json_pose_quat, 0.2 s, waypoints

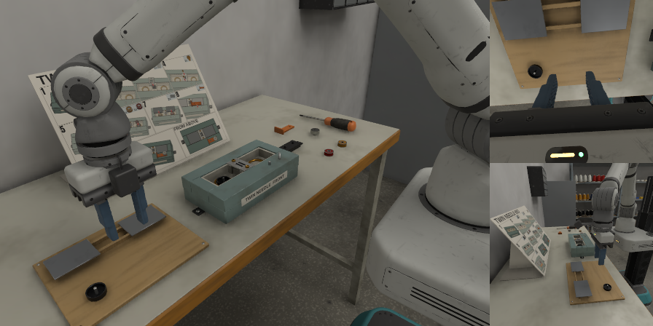R 459 455 893, 0 0 -100, -6 -100 0, 42. Base. Camera 38 640 1229, 58 -65 -49, -76 -65 -4
{"arm": {"position": [0.459, 0.455, 0.893], "rotation": [0.001, 1.000, -0.028, -0.001], "gripper": 0.042}, "base": [0.000, 0.000, 0.000]}

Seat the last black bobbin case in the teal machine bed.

{"arm": {"position": [0.453, 0.506, 0.880], "rotation": [-0.001, 1.000, -0.028, 0.000]}}
